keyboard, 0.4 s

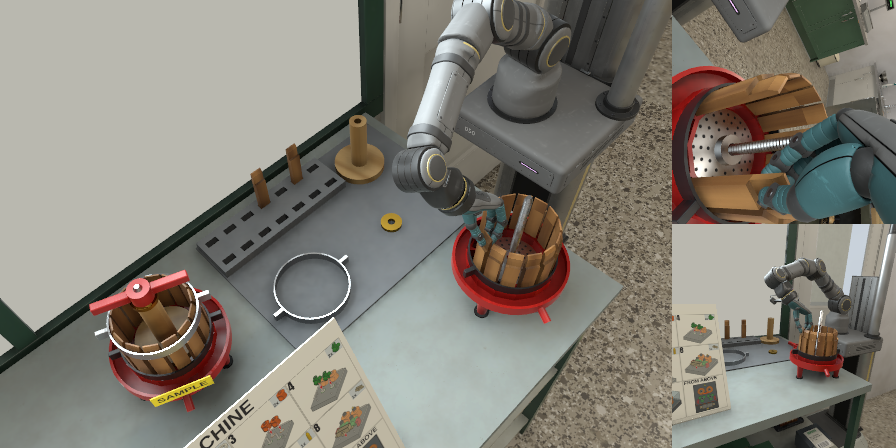R 202 850 589, 17 93 -32, 89 0 46, 2, tips 13 33 105, 20 48 106, 5 46 106. Base. Camera 1024, -5 80 59, 100 6 0

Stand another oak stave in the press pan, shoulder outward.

> f2 x1 thumb -2 -13 5 index 1 6 2 middle 1 8 3
